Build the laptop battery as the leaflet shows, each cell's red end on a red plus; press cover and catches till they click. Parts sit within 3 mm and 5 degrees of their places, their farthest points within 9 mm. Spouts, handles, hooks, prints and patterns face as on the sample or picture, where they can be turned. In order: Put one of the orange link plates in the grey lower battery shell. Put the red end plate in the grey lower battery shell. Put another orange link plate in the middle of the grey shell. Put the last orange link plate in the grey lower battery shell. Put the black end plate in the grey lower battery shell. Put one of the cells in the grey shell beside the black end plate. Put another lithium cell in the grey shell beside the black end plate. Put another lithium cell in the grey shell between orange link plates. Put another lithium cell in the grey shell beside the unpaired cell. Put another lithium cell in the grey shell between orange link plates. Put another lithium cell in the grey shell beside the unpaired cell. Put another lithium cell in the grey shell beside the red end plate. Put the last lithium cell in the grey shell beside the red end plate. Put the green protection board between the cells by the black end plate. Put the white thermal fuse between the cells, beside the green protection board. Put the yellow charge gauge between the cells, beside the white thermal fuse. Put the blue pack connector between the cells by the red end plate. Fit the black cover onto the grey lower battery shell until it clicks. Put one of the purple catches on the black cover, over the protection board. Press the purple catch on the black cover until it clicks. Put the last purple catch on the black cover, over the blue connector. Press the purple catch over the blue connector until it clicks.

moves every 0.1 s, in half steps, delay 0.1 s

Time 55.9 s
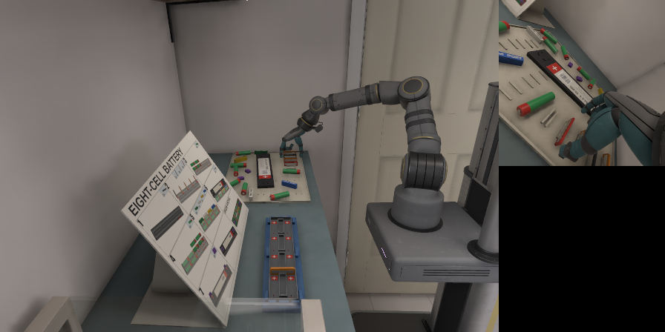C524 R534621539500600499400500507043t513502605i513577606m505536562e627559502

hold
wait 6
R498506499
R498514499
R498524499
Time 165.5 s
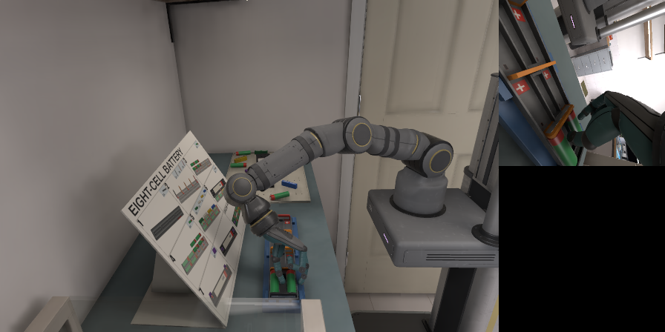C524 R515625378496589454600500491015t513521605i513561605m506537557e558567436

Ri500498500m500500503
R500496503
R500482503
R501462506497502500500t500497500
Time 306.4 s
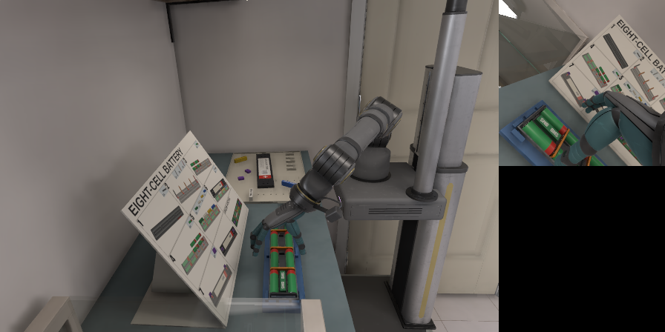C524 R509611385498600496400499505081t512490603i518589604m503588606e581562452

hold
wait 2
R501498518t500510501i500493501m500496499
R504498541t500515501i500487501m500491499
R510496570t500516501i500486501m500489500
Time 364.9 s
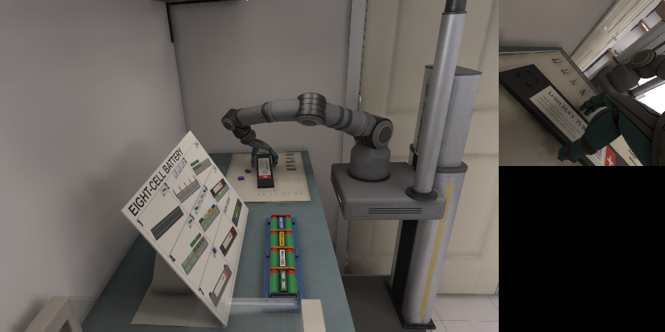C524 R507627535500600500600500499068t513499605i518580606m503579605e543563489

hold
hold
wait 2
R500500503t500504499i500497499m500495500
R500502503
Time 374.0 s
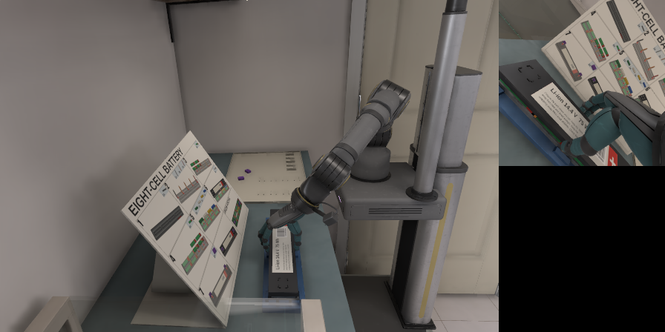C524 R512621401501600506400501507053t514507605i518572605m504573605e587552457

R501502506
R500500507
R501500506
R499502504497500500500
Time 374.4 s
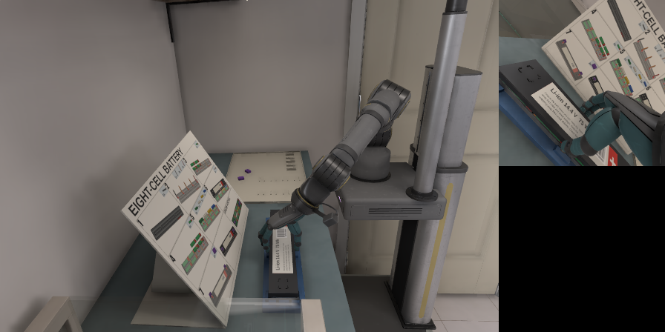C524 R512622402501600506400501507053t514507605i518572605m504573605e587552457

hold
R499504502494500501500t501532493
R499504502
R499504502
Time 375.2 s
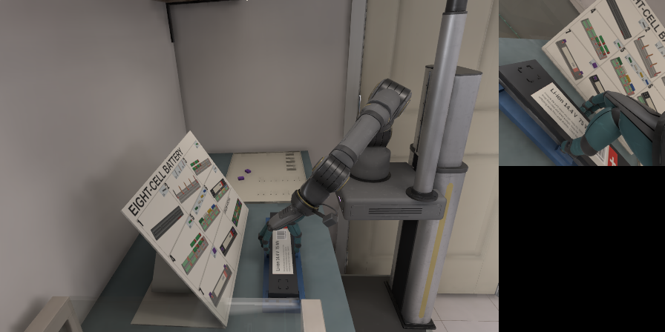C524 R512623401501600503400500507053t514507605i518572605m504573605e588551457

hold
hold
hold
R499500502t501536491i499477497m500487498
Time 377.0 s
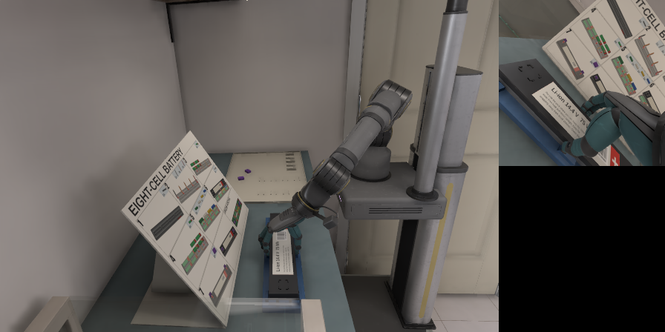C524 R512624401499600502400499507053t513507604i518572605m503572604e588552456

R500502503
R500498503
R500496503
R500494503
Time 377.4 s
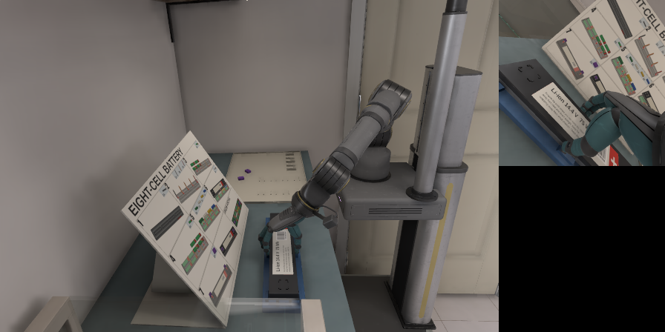C524 R512624401500600503400500507053t513507604i518572605m503572604e588552457

hold
hold
hold
hold
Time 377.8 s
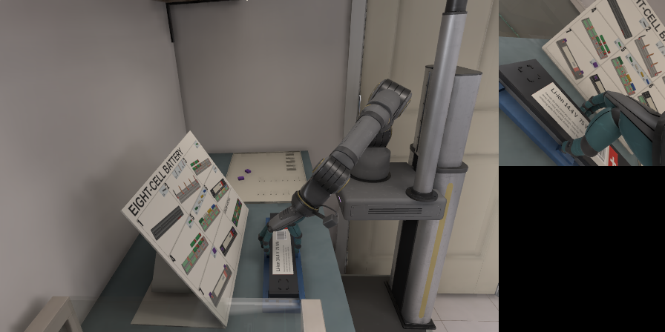C524 R512624401500600503400500507053t513507604i518572605m503572605e588552457

R499496502
Rt502527496i499483498m500490499
R499498502500502500500t500506500i500496500m500498500
R499500502500502503500t500499500i500501500m500501500
Rt500499500i500502500m500502500
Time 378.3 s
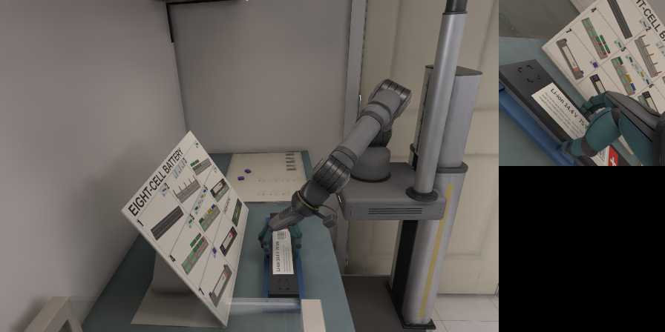C524 R512624401500600503400500507054t513506604i518572605m503573605e588552457

Rt500499500i500502500m500502500
Rt500499500i500502500m500503500
R499498502t500493499i500506500m500506500
Rt500492500i500508500m500508500
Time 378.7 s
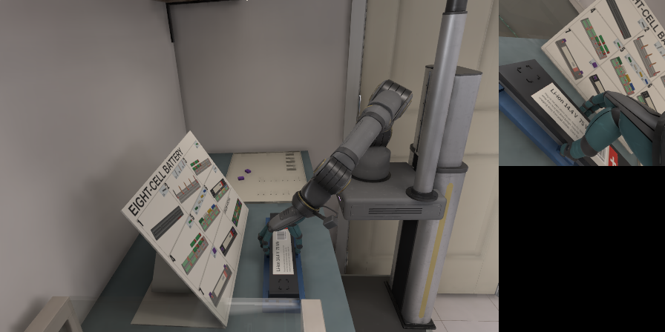C524 R512624401499600504400499508059t512503604i518574605m503575605e588552456

Rt500495500i500506500m500505500
Ri500501500m500501500
Rt500502500
hold
hold
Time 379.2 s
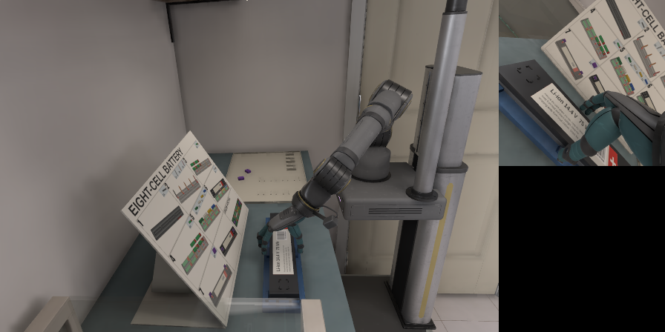C524 R512624401499600504400499508071t512497604i518581606m503581605e588552456

R499490502
R499478502
R499464502
R500456503
R500456503
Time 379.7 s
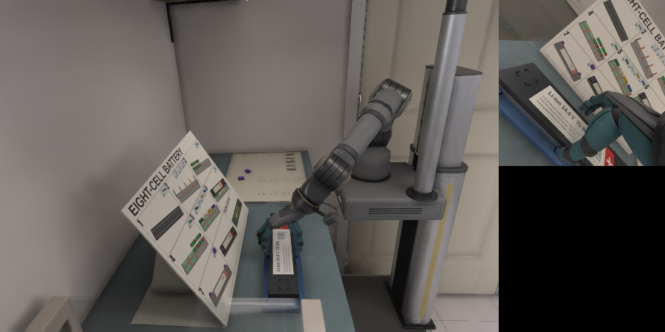C524 R512621401499600503400499508069t512498604i518580606m503581605e588551457

R500458503
R499470502
hold
hold
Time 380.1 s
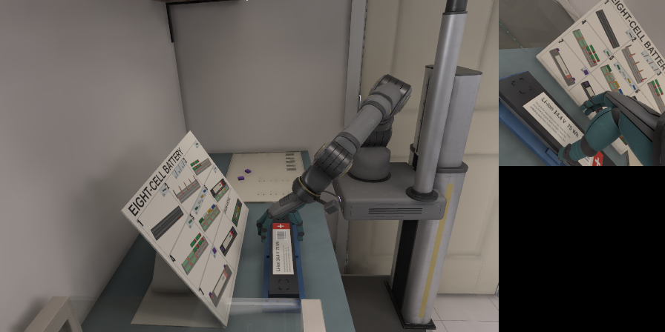C524 R512614401499600503400499508069t512498604i518580606m503581605e588549459

hold
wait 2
Rt500499501i498502500m500492499
Rt500496500i497505499m500476492
Rt501493500i496507499m501461474
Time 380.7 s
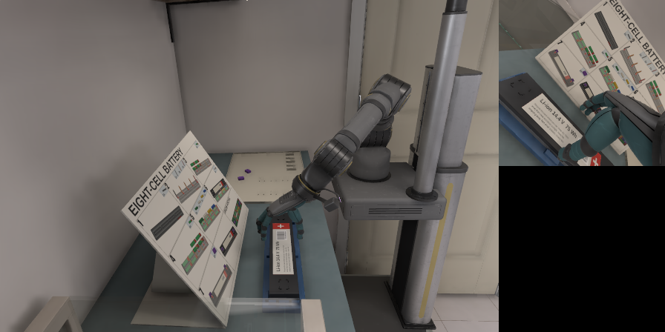C524 R512614401499600504400499508069t512498604i518581606m503579605e588549459

Rt500493499i496507499m502465462
Rt500495499m502479466
hold
hold
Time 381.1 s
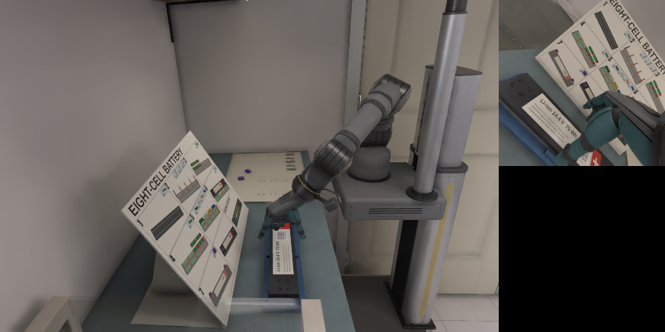C524 R512614401499600504400499508060t513491604i513588604m505538570e588549459

hold
R496496519t500504501i500496501m500500499
R494496538501502498500t500509501i500491501
R489494564501504498500t500511501i500488501
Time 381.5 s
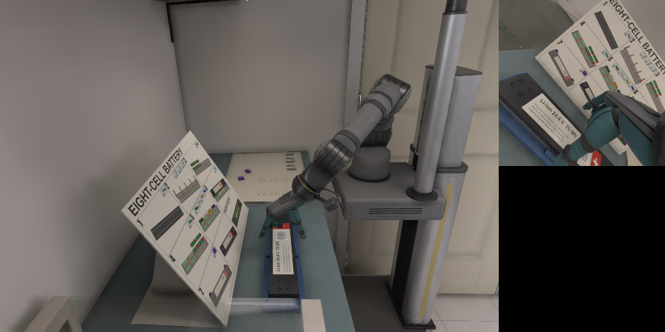C524 R512614402499600504400499508058t512491604i513586605m505536563e588548459

R486494585501510498500t500513500i500492499
R482494607503516500500t500511500
R480494623506524499500t500511500i500495499
R478496631507528498500t500512500i500490500e512468534
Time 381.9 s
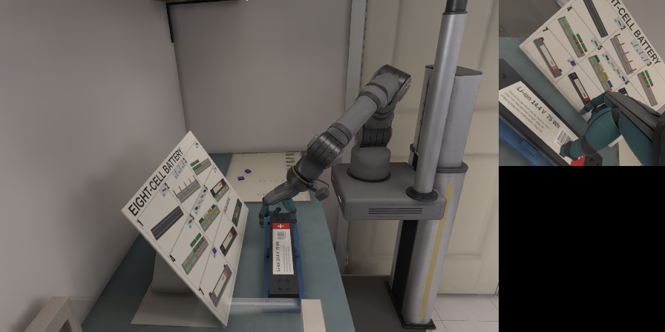C524 R510613414500600504401499512038t513505605i513573606m505537563e590543464

R478498639507530498500t500502500i500496500
R476498640508530496500t501513498i501485498m500500498
R476500640508530496500t500501500i500498500m499500500
R476500640508530496500t500503500i500496500m500500501
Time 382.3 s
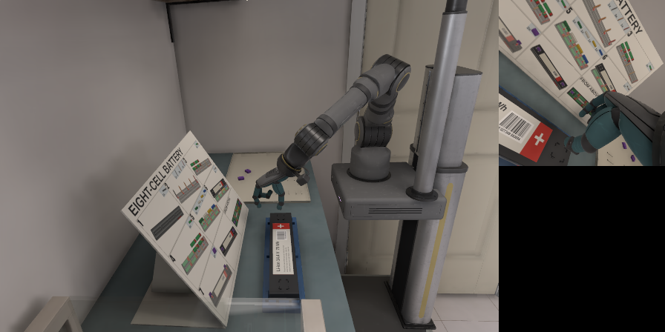C524 R506612436502600508404500528025t513513605i513565605m505537562e591537470

R478500639507530498500t500505499i500494499m500500501
R478498639507532498500t501520495i502479494m500500498
R476498640508532496500t500503500i500497500m500500499
R476498640508532496500t499495501i499507501m500500501
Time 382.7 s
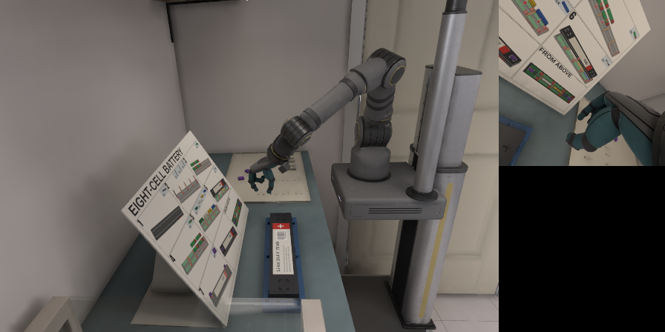C524 R502612459505599511410500544011t513522603i514555604m505537562e590534476

R476500640508530496500t499489502m500500501
R476500640506530495500i499507501m500500501
R476500640506530495500
R476500640506530495500
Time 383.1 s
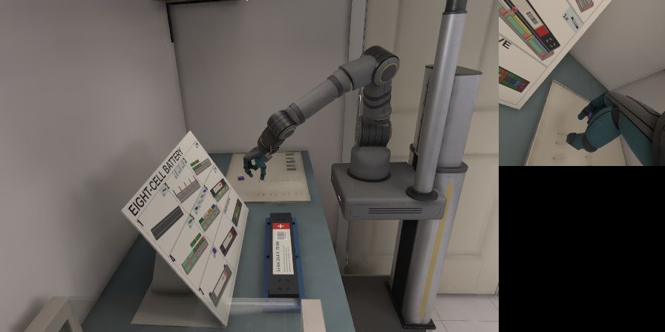C524 R499612482510599514419500559018t512518604i513561605m505536562e586533479

R476500640506530495500
R476500637505530496500
R477502636504530495500
R479506627504526495500
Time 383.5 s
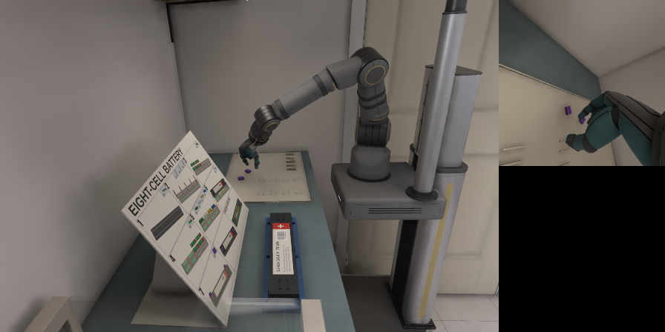C524 R495612505515598515431500572019t512517604i513561605m505536562e580534481

R480510615504520495500
R485520596502514497500
R488528576
R491536548
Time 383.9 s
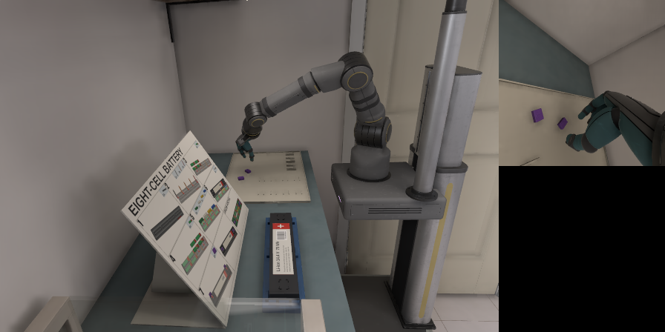C524 R492614524520597514441501581019t512517604i513561605m505536562e571537483

R496536525
R498532509
R500522503
R499516502
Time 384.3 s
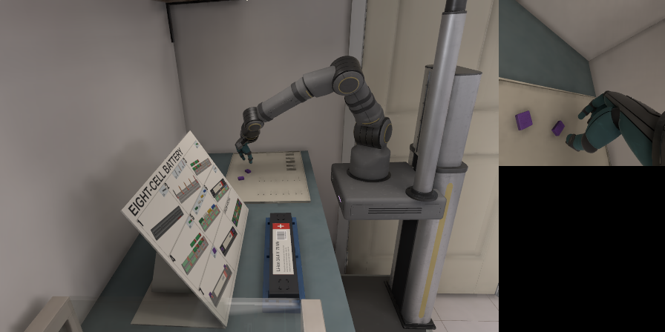C524 R491620530520597514442501581019t512517604i513561605m505536562e567539483

R499510502
R499506502
hold
hold
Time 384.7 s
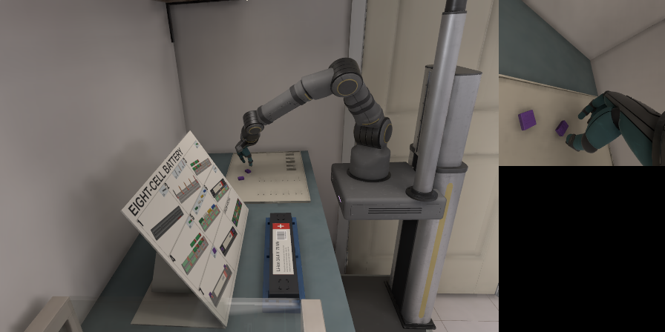C524 R491622530520597514442500581019t512517604i513561605m505536562e566540483

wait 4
R500508500
R501516498500502500500
R501524498
R500528500
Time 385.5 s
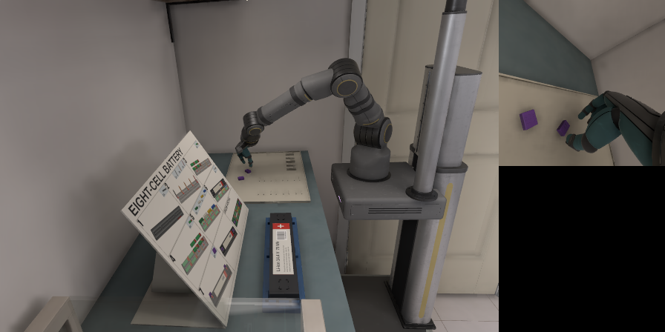C524 R491623530520597514442500581019t512517604i513561605m505536562e565541482

R499528502
R499526502
R500520503
R502514501
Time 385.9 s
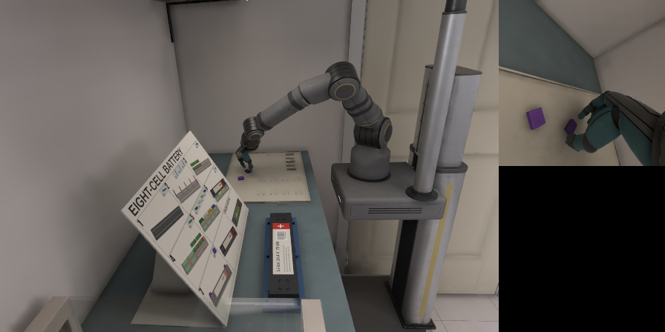C524 R491627530520597514443500582019t512517604i513561605m505536562e563543481

hold
hold
hold
R499500502
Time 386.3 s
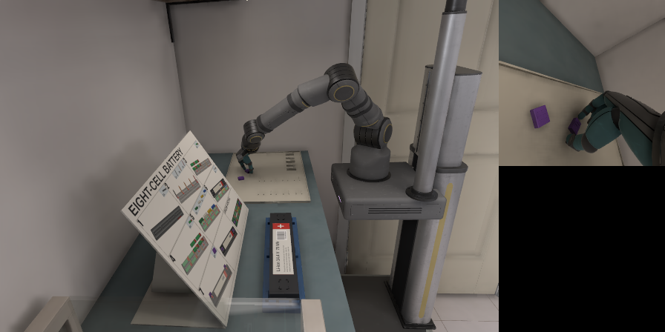C524 R491629530520597514443500582019t512517604i513561605m505536562e563543481

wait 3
Rt500502500i500498500
R499502502t500505500i500495500
hold
Ri500495500
Rt500503500i500495500
Rt500503501i500494500
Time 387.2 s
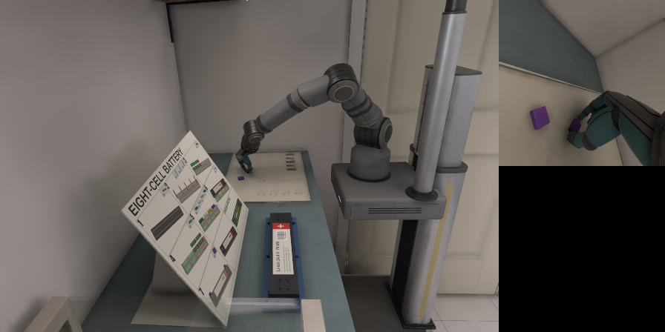C524 R491629530520597514443500582013t512522604i512559606m505536562e562544481

R502502501500500500500i500493500
R503500500t500504500i501492499
R503494500t500506499i501491499
R502484501t500504499i501494499
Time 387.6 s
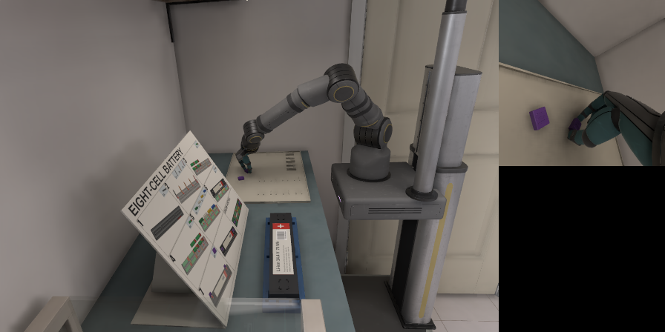C524 R491629530520597514442500582010t513524605i512556606m505536562e563544481

R500468503t501508498i502491498m500500499
R499456502t501510497i502490497m500500497
R500454500t501507498i501493498
R500458500m500500497
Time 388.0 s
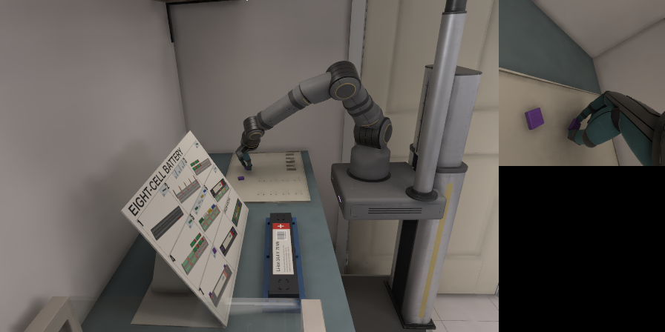C524 R491625530520597514443500582008t513524605i513554606m505536561e564542482

R500470503m500500497
hold
hold
hold
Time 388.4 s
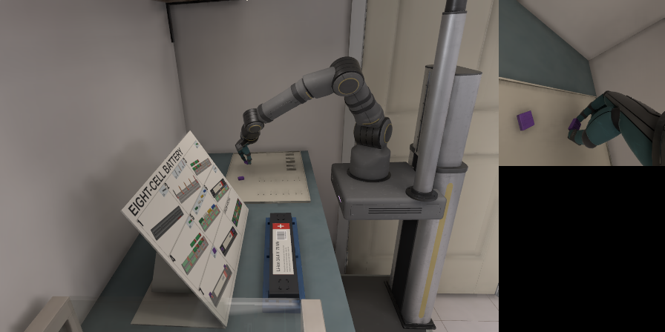C524 R491620530520597514443500582009t513524605i513554606m505537558e567539483

hold
R501490486500498500500
R504480468500496500500
R506470442500490500500e535486487
R511466423500482500500e547482488
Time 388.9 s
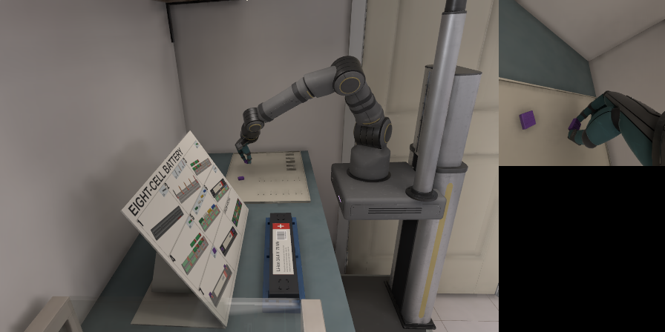C524 R491618528520597514442500581009t513524605i513554606m505537557e568539483

R512468408500470500500e556478492
R514474402500460500500
R514482402500454500500
R512490404500452500500
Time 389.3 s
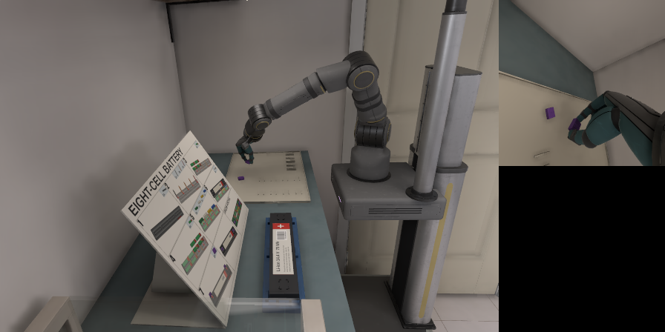C524 R493613514517597517431500572009t513524605i513554606m505537557e576535481

R514494405500452500500
R512498404500452500500
R514498405500452500500
R511500406500450500500
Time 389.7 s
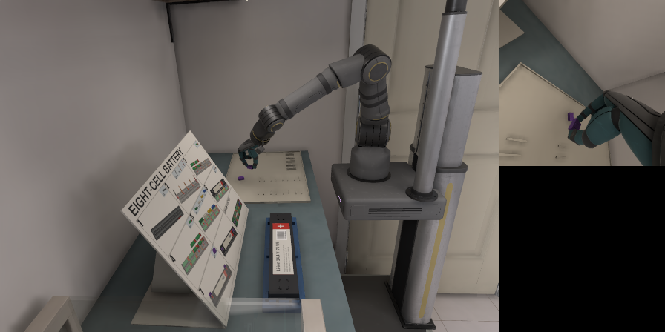C524 R495612498512597522414499550009t513524605i513554606m505537557e584532483

R511500406500450500500
R513500407500452500500
R514500405498452499500
R513498407500452500500
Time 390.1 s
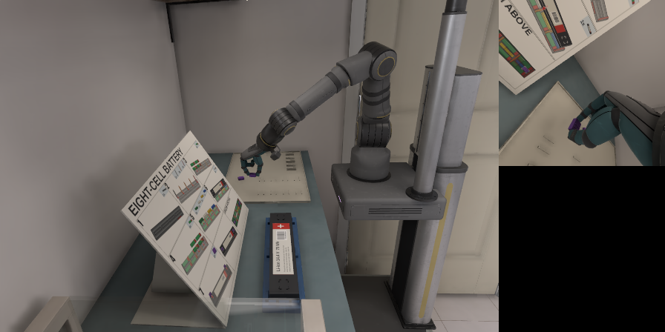C524 R497612482505597524403499524009t513524605i513554606m505537557e588530485

R513500407500450500500
R513500407500450500500
R513500407500450500500
R513498407497452500500
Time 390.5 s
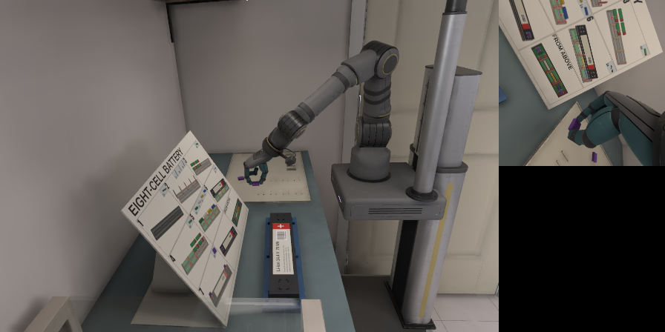C524 R499612466498597525400499496009t513524605i513554606m505537557e589530486

R513498407497452500500
R513498407497452500500
R513500407500450500500
R513500407500450500500t502507498m500500499
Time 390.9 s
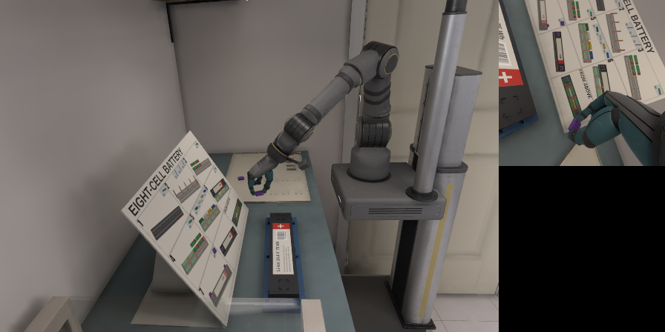C524 R501612450491597523405499469009t513524605i513554606m505537557e589530486

R512500408500450500500
R512498408499452502500
R512498408497452500500
R513498407497452500500
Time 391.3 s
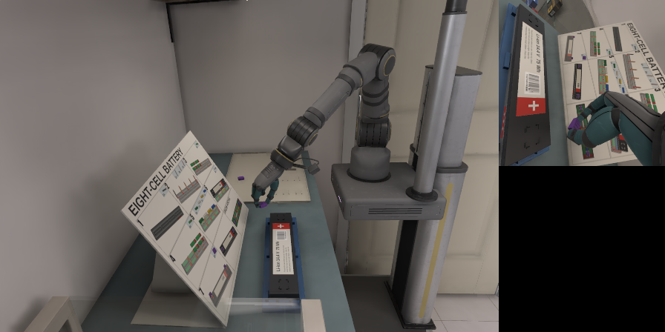C524 R503612435485597521417499444009t514524604i513554606m505537557e586531484

R512500408498452499500
R512498408500450500500t500508498i501492497m500500499
R512500408497450500500t500510498i501490497m500501498
R512498408497450500500
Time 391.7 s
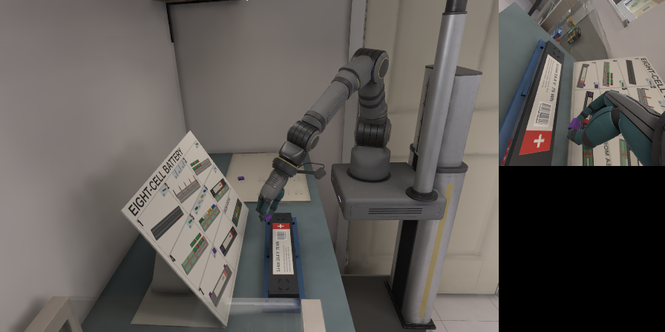C524 R505612419480597515436499423009t514524604i513554606m505537556e581533482

R512498408497450500500i501491498m500501498
R512498408497450500500t501511497i502490497
R512498408497452500500t500509498i501490498
R510498407497452500500t500510497i501489497m500500499
